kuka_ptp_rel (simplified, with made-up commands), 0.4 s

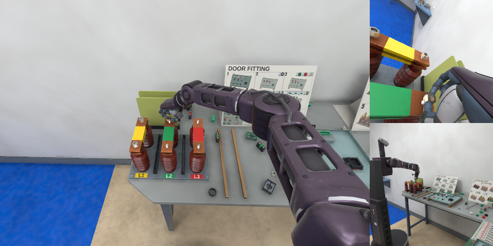R joints 77 20 -99 58 98 -35 -18, 625 -24 174, 0 1 -100, 65 76 1, 8, tips 14 24 91, 15 52 92, 6 38 52, -9 36 47, -18 35 43. Torso joints 817. Base. Head -9 49. Camera 129 -14 716, 65 -10 -75, -15 -99 0

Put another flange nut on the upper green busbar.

PTP_REL {A1 -0.39, A2 -0.08, A3 0.24, A4 -0.51, A5 0.18, A6 0.04, A7 -0.66}
GRIP(0.0)
